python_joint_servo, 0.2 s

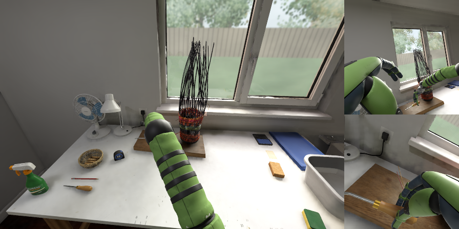R joints -4 56 -46 67 11 23 27, 808 -531 145, 10 9 -99, 66 -75 0, 24, tips 14 24 147, 22 63 144, 6 64 145. L joints 15 31 21 64 50 78 -66, 666 149 559, -14 -72 -68, -42 67 -61, 118, tips 15 27 141, 23 -110 144, 6 -110 144. Torso joints 579. Head -40 29. Camera 44 -59 839, 67 -56 -49, -64 -77 0
right.servo_j([-0.074, 0.973, -0.805, 1.161, 0.193, 0.406, 0.467])
right.gripper.move(0.024)
right.move_thumb(0.014, 0.024, 0.147)
right.move_index(0.022, 0.063, 0.144)
right.move_middle(0.006, 0.064, 0.145)
left.servo_j([0.266, 0.535, 0.361, 1.115, 0.867, 1.356, -1.144])
left.gripper.move(0.118)
left.move_thumb(0.015, 0.027, 0.141)
left.move_index(0.023, -0.110, 0.144)
left.move_middle(0.006, -0.110, 0.144)
torso.move(0.579)
head.move(-0.700, 0.506)

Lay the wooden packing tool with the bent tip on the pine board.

right.servo_j([0.099, 1.005, -0.710, 0.992, 0.208, 0.452, 0.375])
right.gripper.move(0.010)
right.move_thumb(0.019, 0.059, 0.143)
right.move_index(0.020, 0.040, 0.134)
right.move_middle(0.005, 0.048, 0.138)
left.servo_j([0.266, 0.536, 0.360, 1.114, 0.867, 1.357, -1.143])
